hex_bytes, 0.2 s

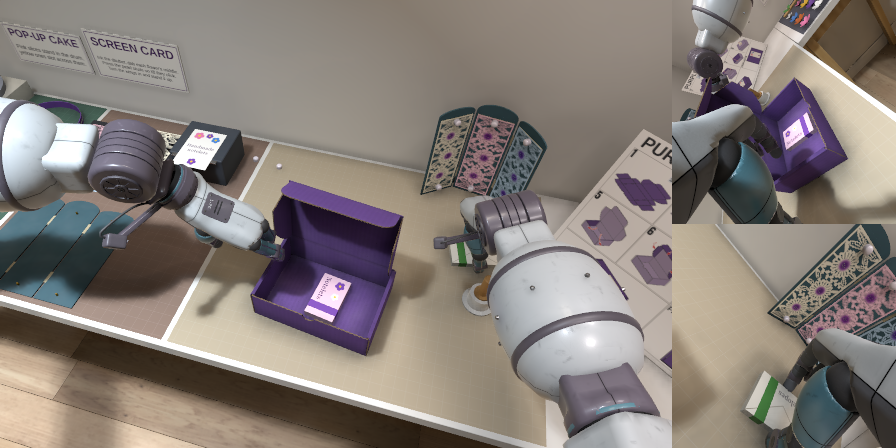R 295 725 537, 21 98 0, 4 0 100, 33, tips 20 20 153, 22 94 154, 9 54 90. L -132 634 465, 6 94 33, -97 -1 23, 62, tips 21 -2 153, 21 -113 155, 9 -55 93. Base. Camera 745, 2 77 63, 100 -3 0

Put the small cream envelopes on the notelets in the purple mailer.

7E17FB7787F77E8811D9E8068137F78087E97FC7FE8087E0734A1E88E7C677576C79A800800800800800800800800800800800800
